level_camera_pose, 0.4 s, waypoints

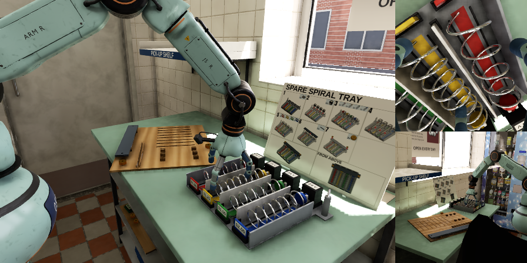R 78 384 665, -10 98 18, 50 -11 86, 125, tips 0 -71 147, 61 35 147, -61 35 147. Base. Camera 451, 0 35 94, 100 0 0
R520596416490598518550489586125t500500500i500500500m500500500 B500500500

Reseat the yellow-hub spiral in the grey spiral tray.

R520596416490598518550489586112t500510501m509495501
